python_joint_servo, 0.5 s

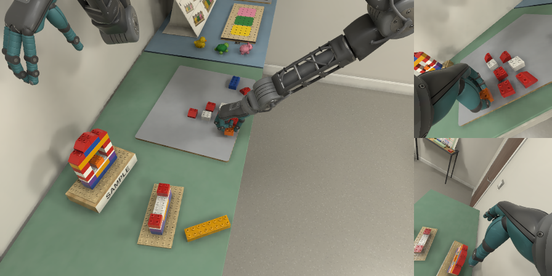R joints 5 -7 -31 142 -24 -115 14, 379 -85 475, 0 0 -100, 100 0 0, 96, tips 15 -12 123, 21 106 124, 4 106 125, -13 107 122. L joints -39 45 -46 105 23 -14 -38, 16 135 43, 1 0 -100, -24 97 0, 25, tips 15 -26 124, 23 -67 125, 5 -66 125, -10 -40 61. Torso joints 624. Base. Camera 653 391 800, -56 -31 -77, -47 88 0
right.servo_j([0.089, -0.123, -0.547, 2.479, -0.412, -2.004, 0.246])
right.gripper.move(0.096)
right.move_thumb(0.015, -0.012, 0.123)
right.move_index(0.021, 0.106, 0.124)
right.move_middle(0.004, 0.106, 0.125)
right.move_ring(-0.013, 0.107, 0.122)
left.servo_j([-0.678, 0.783, -0.811, 1.834, 0.409, -0.244, -0.668])
left.gripper.move(0.025)
left.move_thumb(0.015, -0.026, 0.124)
left.move_index(0.023, -0.067, 0.125)
left.move_middle(0.005, -0.066, 0.125)
left.move_ring(-0.010, -0.040, 0.061)
torso.move(0.624)
base.move(0.000, 0.000, 0.000)

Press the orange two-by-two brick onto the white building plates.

right.servo_j([0.090, -0.123, -0.547, 2.478, -0.412, -2.004, 0.246])
left.servo_j([-0.569, 0.822, -0.772, 1.990, 0.482, -0.438, -0.609])
left.gripper.move(0.011)
left.move_thumb(0.020, -0.066, 0.107)
left.move_index(0.020, -0.046, 0.117)
left.move_middle(0.005, -0.045, 0.115)
left.move_ring(-0.010, -0.041, 0.057)
